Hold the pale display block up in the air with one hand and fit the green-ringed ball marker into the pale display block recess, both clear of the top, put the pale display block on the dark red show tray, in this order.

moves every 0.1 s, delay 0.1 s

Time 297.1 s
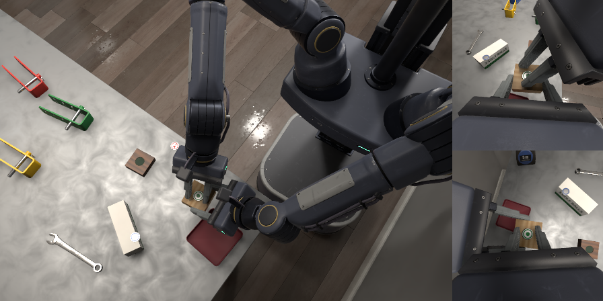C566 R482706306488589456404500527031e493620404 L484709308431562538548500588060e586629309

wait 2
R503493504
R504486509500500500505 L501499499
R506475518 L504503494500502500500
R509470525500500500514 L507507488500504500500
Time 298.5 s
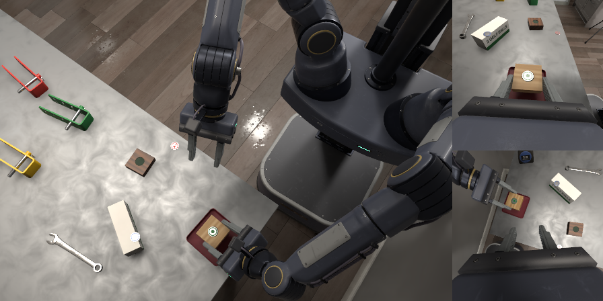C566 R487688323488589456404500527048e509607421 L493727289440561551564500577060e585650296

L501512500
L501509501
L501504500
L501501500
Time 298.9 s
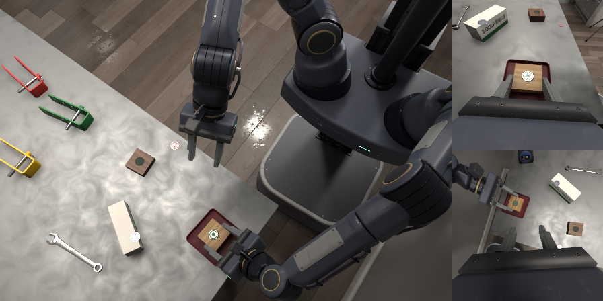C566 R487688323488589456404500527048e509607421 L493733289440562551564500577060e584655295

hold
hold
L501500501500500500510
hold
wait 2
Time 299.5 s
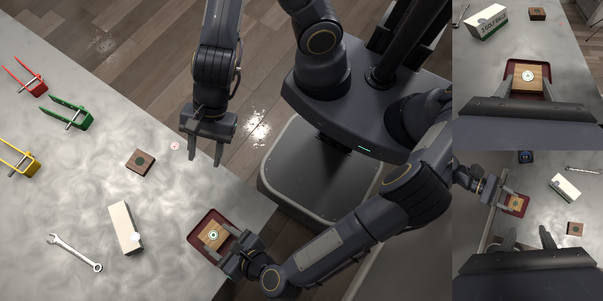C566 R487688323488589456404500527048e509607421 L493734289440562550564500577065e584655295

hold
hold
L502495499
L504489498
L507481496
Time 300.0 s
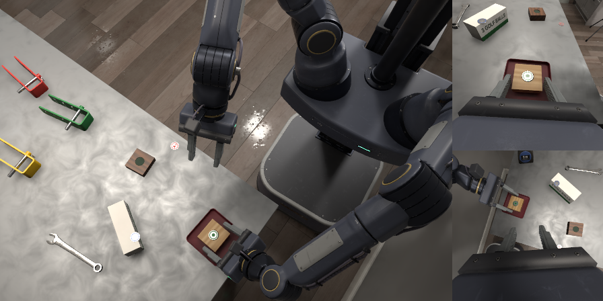C566 R487688323488589456404500527048e509607421 L493733289440562551564500577070e584655295

L511474493
L515468488500500500511e510479500
L521465484e513477499
L523465482500500500518
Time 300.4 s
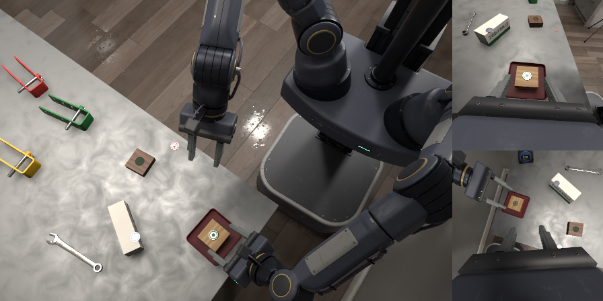C566 R487688323488589456404500527048e509607421 L496725286440562551564500577070e587648295

L522471484
L517478487500501500520
L512484491
L507491495
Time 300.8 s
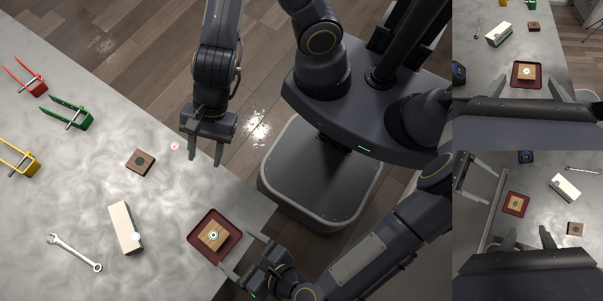C566 R487688323488589456404500527048e509607421 L505712279440562551564500576090e594640294

hold
hold
hold
hold
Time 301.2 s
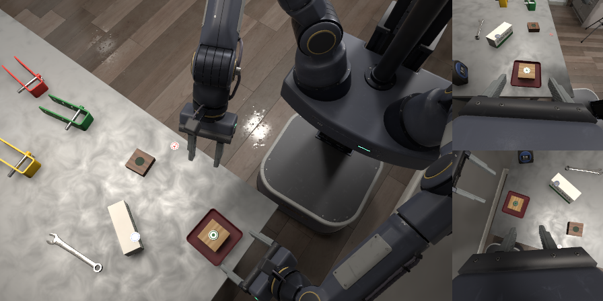C566 R487688323488589456404500527048e509607421 L506710278440562551565500576090e595639294

hold
hold
hold
hold
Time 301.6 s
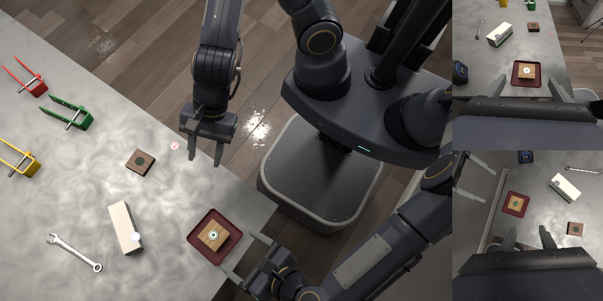C566 R487688323488589456404500527048e509607421 L506710278440562551565500576090e595639294

hold
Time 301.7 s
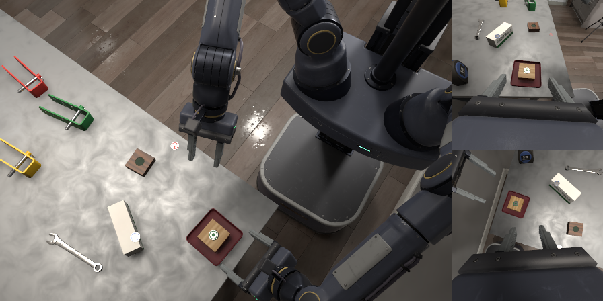C566 R487688323488589456404500527048e509607421 L506710278440562551565500576090e595639294

hold
hold
hold
hold
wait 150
done
